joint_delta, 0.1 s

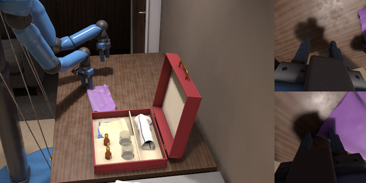R joints -56 23 61 -2 -84 8, 357 185 21, 2 -2 -100, 74 -67 3, 44. L joints 18 11 99 1 -106 -55, 488 342 132, 5 0 -100, -61 -79 -3, 49. Torso joints 771. Base. Camera 346 -1741 1172, 15 83 -53, 99 -16 1

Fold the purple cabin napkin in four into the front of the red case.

R500501497500501500500 B500500500
